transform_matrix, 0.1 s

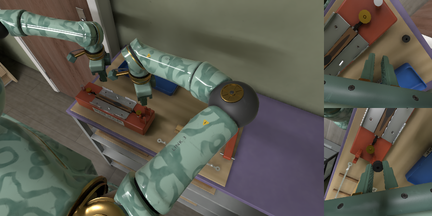R 435 -88 152, -1 0 -100, 75 66 -1, 20. L 482 126 116, 0 0 -100, 83 55 0, 15. Base. Camera 101 -322 739, 48 23 -85, 44 -90 1
right matrix: -0.657 0.754 -0.007 0.435 0.754 0.657 0.000 -0.088 0.005 -0.005 -1.000 0.152; gripper: 0.020
left matrix: -0.552 0.834 0.001 0.482 0.834 0.552 0.004 0.126 0.003 0.003 -1.000 0.116; gripper: 0.015
base: 0.000 0.000 0.000

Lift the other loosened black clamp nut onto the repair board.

right matrix: -0.416 0.909 -0.002 0.449 0.909 0.416 -0.005 -0.123 -0.004 -0.003 -1.000 0.144; gripper: 0.000
left matrix: -0.216 0.976 -0.011 0.465 0.976 0.216 0.005 0.100 0.007 -0.009 -1.000 0.133
